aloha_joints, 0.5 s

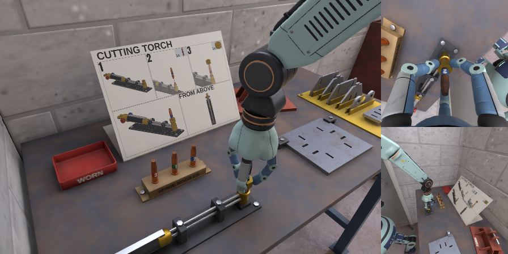R joints -28 10 125 -8 37 -162, 318 174 85, 0 0 -100, -97 -26 0, 25, tips 0 -20 146, 18 10 147, -17 10 147. Torso joints 227. Base. Camera -10 422 497, 77 -28 -58, -32 -95 2
[-0.482, 0.178, 2.174, -0.134, 0.643, -2.821, 0.18, 0.000, -0.020, 0.146, 0.018, 0.010, 0.147, -0.017, 0.010, 0.147, 0.227, 0.000, 0.000, 0.000]

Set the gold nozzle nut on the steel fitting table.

[-0.483, 0.172, 2.177, -0.137, 0.645, -1.838, 0.25, 0.000, -0.026, 0.146, 0.022, 0.013, 0.147, -0.023, 0.013, 0.147, 0.227, 0.000, 0.000, 0.000]
